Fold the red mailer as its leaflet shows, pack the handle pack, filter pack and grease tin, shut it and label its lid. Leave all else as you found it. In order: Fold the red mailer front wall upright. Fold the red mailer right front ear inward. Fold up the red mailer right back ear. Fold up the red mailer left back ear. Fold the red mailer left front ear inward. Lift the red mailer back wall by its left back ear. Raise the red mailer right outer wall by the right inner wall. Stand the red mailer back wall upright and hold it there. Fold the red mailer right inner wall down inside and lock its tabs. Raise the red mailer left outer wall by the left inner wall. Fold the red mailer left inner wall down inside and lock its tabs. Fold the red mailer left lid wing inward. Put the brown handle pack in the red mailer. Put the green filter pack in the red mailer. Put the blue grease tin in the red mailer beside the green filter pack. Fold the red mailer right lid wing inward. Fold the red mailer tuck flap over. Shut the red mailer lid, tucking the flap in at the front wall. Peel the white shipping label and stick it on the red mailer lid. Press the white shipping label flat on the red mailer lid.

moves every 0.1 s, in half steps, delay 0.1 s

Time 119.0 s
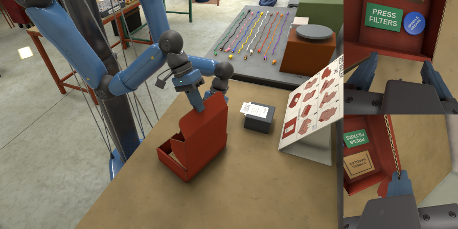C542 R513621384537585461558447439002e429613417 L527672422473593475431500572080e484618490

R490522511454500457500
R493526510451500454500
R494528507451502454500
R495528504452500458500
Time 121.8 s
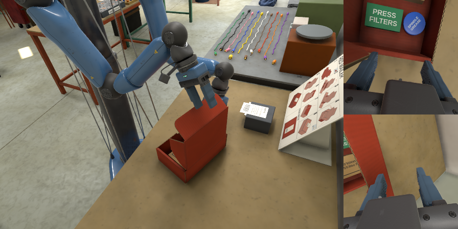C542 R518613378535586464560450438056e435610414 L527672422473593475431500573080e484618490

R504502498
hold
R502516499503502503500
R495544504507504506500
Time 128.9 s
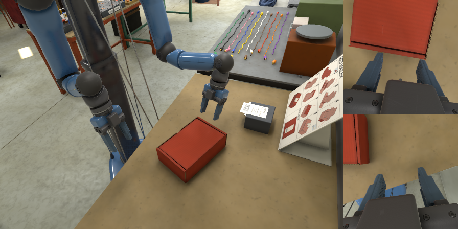C542 R442641368525593474436496423060e382616442 L527663422475594476431500572062e483618490

R463480475510528493500 L500500500500500500497
R487494491504510498500
L501500502500500500497
hold
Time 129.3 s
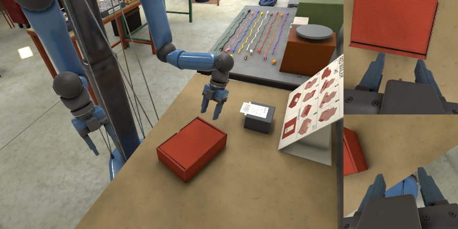C542 R434636362526594477421507439060e389617440 L527663422475594476431500572056e483618490

L500500500500500500497
hold
R498500501 L500500500500500500497
hold
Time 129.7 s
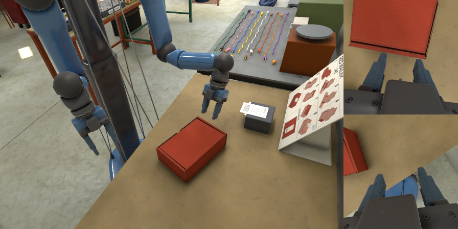C542 R434636363525594477421506439060e389617440 L527663422475594476431500572050e483618490

R499500503 L498500501500500500497
hold
L500500500500500500497
hold
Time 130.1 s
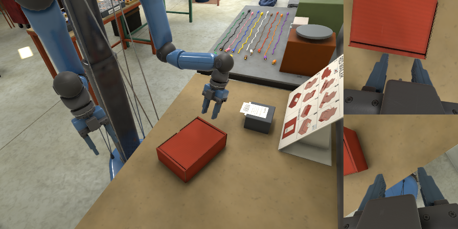C542 R434636363525594477421506439060e389617441 L527663422475594476431500572044e483618490

L500500500500500500497
hold
L500500500500500500497
B499499501
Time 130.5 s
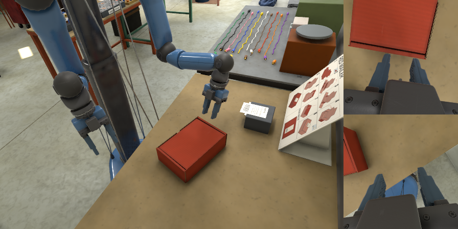C542 R434636363525594477421506439060e389617441 L527663422475594476431500572038e483618490

L500500500500500500497 B497493502
B494484504
L495498498500500500497 B490474506
B487467508
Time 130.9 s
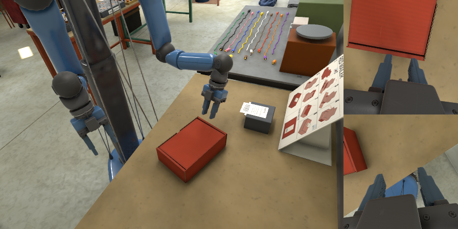C542 R433636362525594477421506438060e386617439 L525664422475594476431500572032e480618489

L492496497501500497497 B486461509
B485459510
B485459510
B486462510
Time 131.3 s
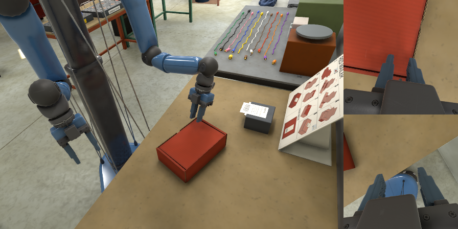C542 R419636354526594478423507436060e371617430 L510663417476594476429500570026e464618483

B488467509
B491474507
L503500501498500501497 B494483504
L503502501498500501497 B497492502
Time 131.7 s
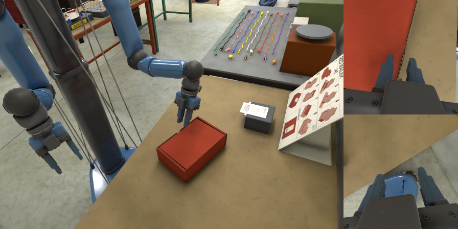C542 R408636346527594479425507434060e358617421 L497663412477594475427500568026e449618477

hold
L506502504501500502497
hold
hold
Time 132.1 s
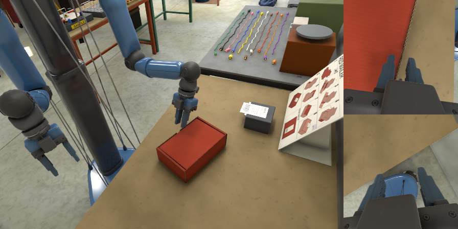C542 R407636346527594479425506434060e356617420 L495663411477594475427500568023e448618476

hold
hold
hold
L501500502
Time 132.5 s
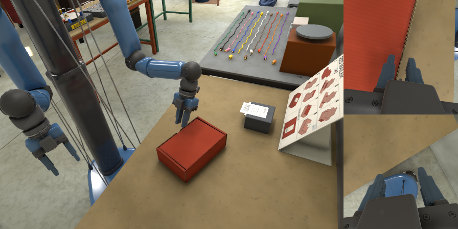C542 R407636346527594479425506434060e356617420 L495663411477594475427500568023e448618476

hold
hold
hold
hold
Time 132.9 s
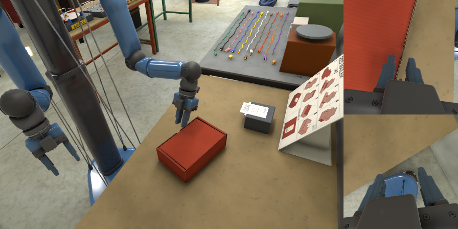C542 R407636346527594479425506434060e356617420 L496663411476594475427500568023e448618476

L519496494512478501500
L541492488523454503500
L551490486526446504500
L551492486526446504500
